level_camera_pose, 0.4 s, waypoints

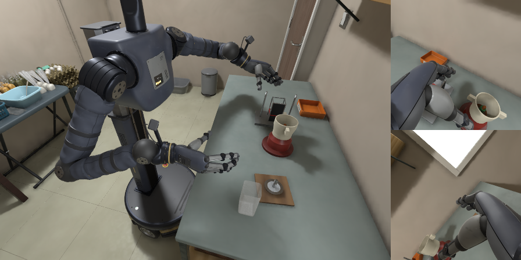R 70 383 391, 82 6 56, 56 4 -83, 96, tips 15 -12 123, 21 106 124, 4 106 125, -13 107 122, -28 104 102. L 314 358 731, 36 64 -68, -88 0 -47, 96, tips 15 12 123, 21 -106 124, 4 -106 125, -13 -107 122, -28 -104 102. Base. Camera 1428, -1 64 77, 100 2 0
R518596348582506556556504417096t500500500i500500500m500500500r500500500l500500500 L578590433536564432412500453096t500500500i500500500m500500500r500500500l500500500 B500500500

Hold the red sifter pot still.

R518596348582506556556504417059t561581472i505532479m500531489r497524488l495507495
